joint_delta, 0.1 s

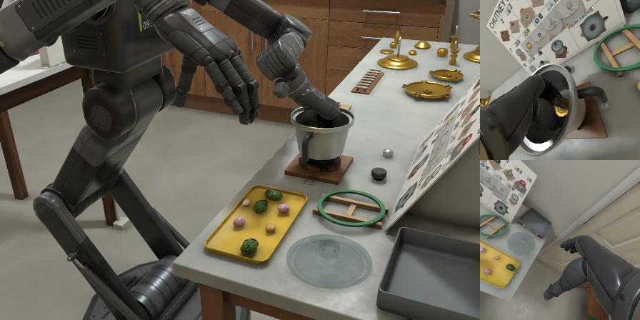R joints 51 76 -25 117 -107 86 -148, 424 -380 320, 0 0 -100, 100 0 0, 96, tips 15 -12 123, 21 106 124, 4 106 125, -13 107 122, -28 104 102. L joints 54 23 -77 107 19 -101 87, 449 72 67, -1 8 -100, -96 -28 -1, 26, tips 15 -17 124, 15 -73 126, 6 -43 74, -10 -40 66, -21 -39 59. Torso joints 339. Base. Camera 766 -984 584, -40 80 -46, 90 44 -3

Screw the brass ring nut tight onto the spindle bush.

R501499500500499502500500 L525583472546546681335484t501486498i502512497m500500497r500500497l501500497 B500500500
